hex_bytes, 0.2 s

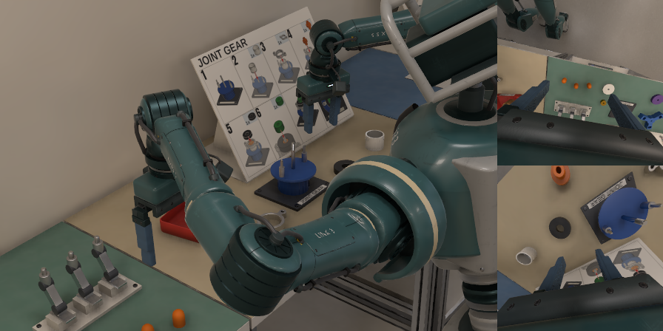R 128 844 1644, -4 100 7, -86 0 -51, 57. L -135 712 1027, 0 100 0, -65 0 -76, 110. Base. Camera 964, -2 50 87, 100 4 0

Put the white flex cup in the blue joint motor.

7B659A83580D85A9A17BE800800800800800800000800800800
